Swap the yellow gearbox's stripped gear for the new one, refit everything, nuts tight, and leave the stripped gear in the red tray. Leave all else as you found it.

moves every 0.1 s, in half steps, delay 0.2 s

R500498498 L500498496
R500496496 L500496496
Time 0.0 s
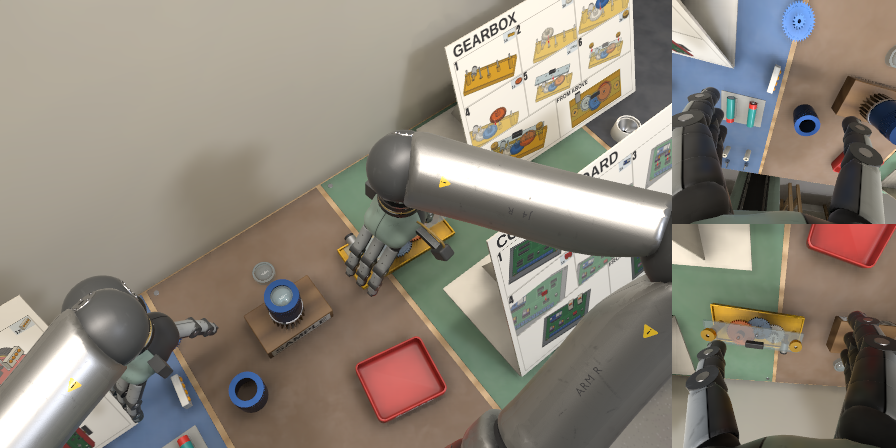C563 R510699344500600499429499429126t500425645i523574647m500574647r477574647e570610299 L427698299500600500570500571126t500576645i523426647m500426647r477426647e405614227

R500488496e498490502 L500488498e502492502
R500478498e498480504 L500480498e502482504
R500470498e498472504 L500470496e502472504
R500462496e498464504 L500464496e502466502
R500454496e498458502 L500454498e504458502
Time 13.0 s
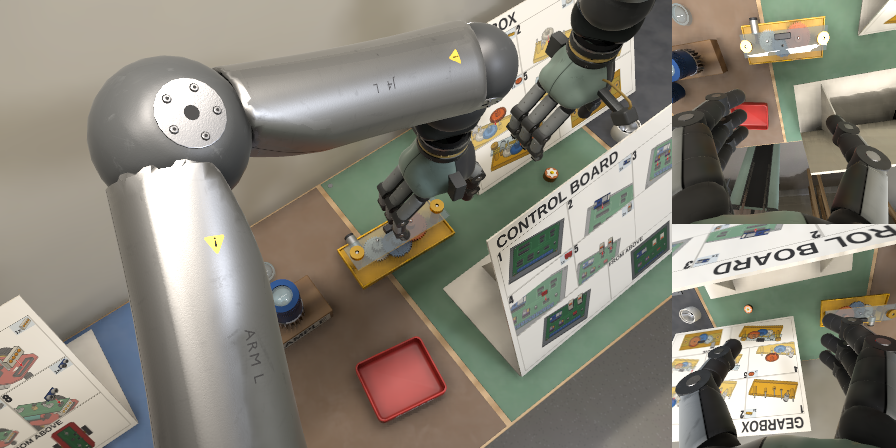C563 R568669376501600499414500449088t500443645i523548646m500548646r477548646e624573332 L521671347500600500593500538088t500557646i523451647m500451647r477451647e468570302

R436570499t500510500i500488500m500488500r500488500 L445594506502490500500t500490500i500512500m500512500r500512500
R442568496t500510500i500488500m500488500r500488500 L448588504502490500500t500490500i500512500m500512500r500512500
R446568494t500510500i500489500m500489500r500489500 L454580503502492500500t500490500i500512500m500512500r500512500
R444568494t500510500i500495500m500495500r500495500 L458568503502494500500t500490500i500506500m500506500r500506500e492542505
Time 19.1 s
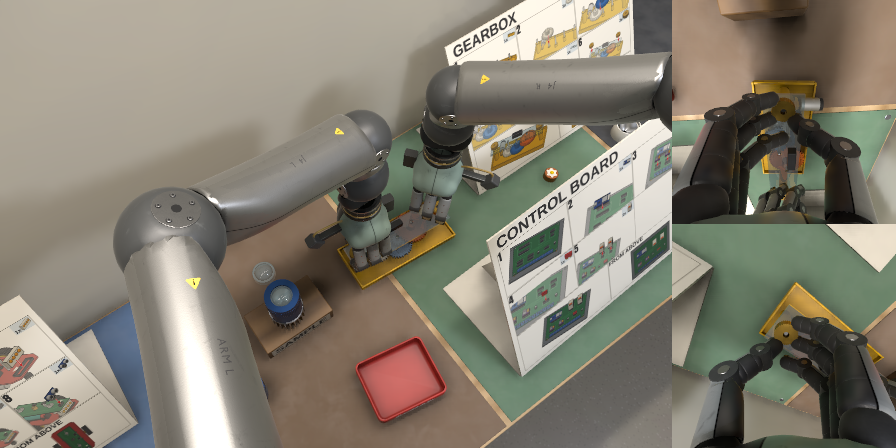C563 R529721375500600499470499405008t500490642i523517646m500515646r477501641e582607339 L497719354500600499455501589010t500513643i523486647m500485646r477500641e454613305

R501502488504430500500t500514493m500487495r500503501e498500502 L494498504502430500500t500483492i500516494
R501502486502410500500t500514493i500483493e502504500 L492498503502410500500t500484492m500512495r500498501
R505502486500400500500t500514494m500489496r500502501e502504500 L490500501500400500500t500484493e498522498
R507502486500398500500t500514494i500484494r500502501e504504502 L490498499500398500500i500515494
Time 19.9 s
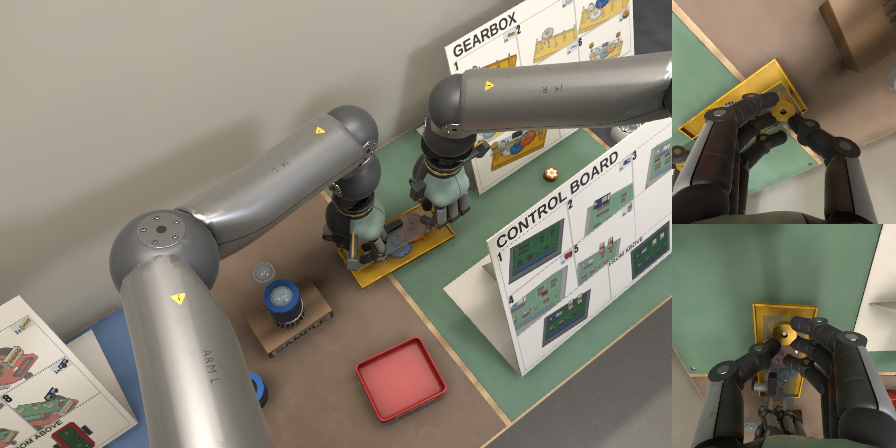C563 R529721371500600501570501428009t500488643i523515646m500514646r477505643e584606340 L494719355500600501400500502010t500513644i523485647m500485646r477498642e451620303

R514502495500400500500e508500501 L493498489500400500500t500485493m500512496e494500498
R514502497500400500500e508506501 L495500488500402500500e494500498
R512502499500418500500e504504500 L497500490500420500500e496500498
R508502501500442500500e500506500 L501500492498444500500e502496500
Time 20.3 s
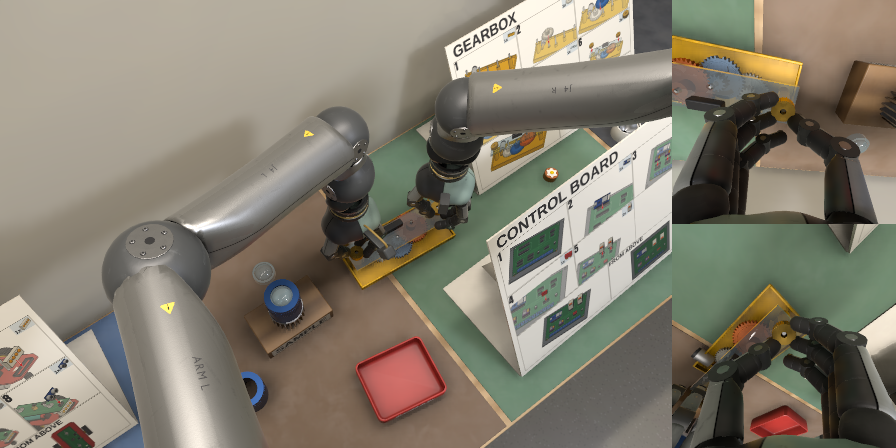C563 R531721370500600501600500496008t500488643i523515645m500514645r477505643e586605340 L492719354500600501426501432010t500513644i523485647m500485646r477498642e448622301

R506502500500468498500e498508500 L500500494498470500500e508494505
L502498496500490500500
R502502498500500500500
hold
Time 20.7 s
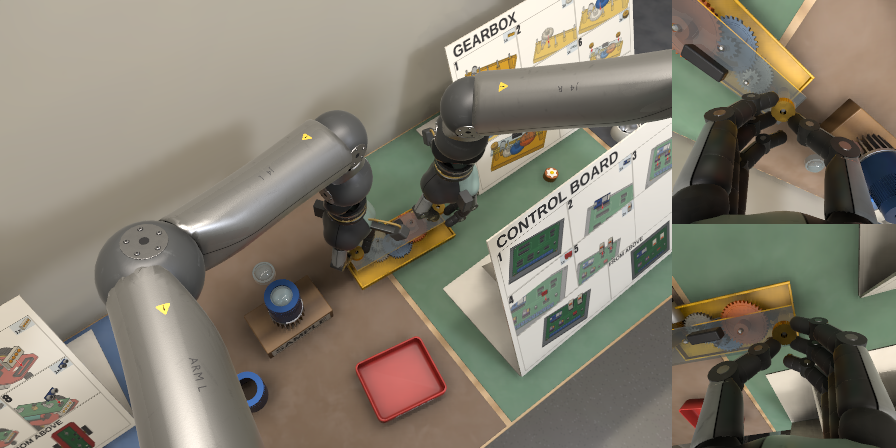C563 R533721370500600501592500540008t500488643i523515645m500514646r477505643e588605340 L491719353500600501462501407010t500513644i523485647m500485646r477498642e448621301

hold
hold
Rt500507497i500493497m500496498 L500498498498500502500t500493497i500508497m500506498
Rt500499500i500499500m500499500 Lt500499500i500501500m500501500
R502500498498500502500i500501500m500501500 Lt500501500i500499500m500499500r500499500
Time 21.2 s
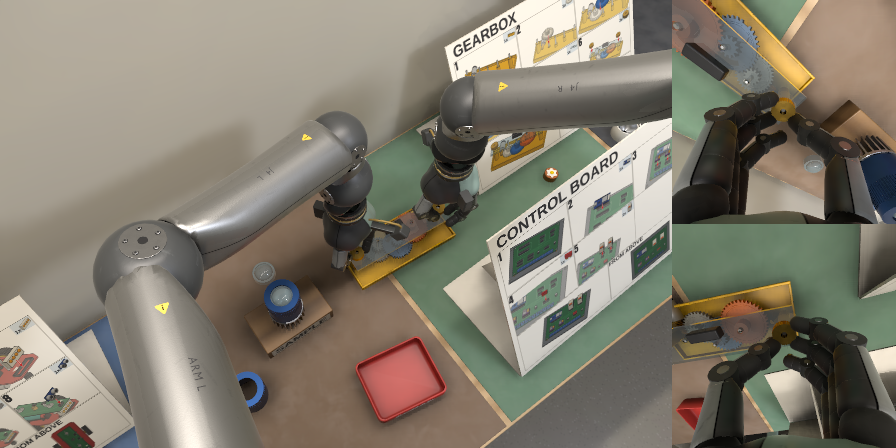C563 R533721370500600501591499542008t500488643i523515645m500514646r477505643e588605340 L491719353500600501464501407010t500513644i523485647m500485646r477498642e447621301

R500498498498504502500r500501500 L500496498500504500500
R496496500500526500500t500500499i500501500m500501500r500502500 L504494500500524500500t500500499i500499499m500499499r500498500
R494496502500552500500t500499500i500501500m500501500r500503500 L506494502500552500500t500501499r500498500
R492496501500582500500t500495500i500505500m500505500r500506501 L510496505500582500500t500504500i500496500m500496500r500494501
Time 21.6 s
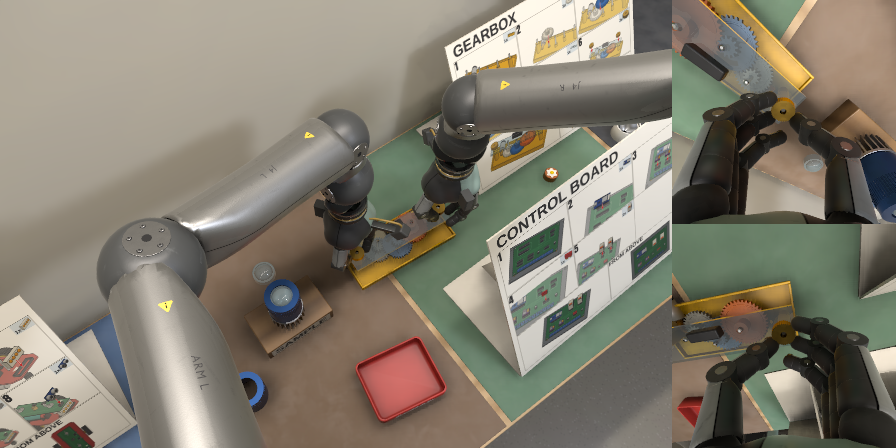C563 R533721370500600500591500542012t500485644i523517646m500515646r477505643e588605340 L491719353500600500463500407014t500515644i523484647m500483647r477498642e448620301

R492496501498606500500t500488500i500510500m500510500r500514502 L512496507500606500500t500510500i500492500m500491500r500485503
R494498502498618500500t500486501m500508501r500515503 L514496505500616500500t500513500i500492499m500489500r500483503e525470514
R496498502500620500500t500491501i500505501r500512503 L512498501500618500500t500511500i500495499m500494500r500485503e525466514
R496498504500618500500t500496501i500501501r500507502 L512498497500618500500t500504501m500499500
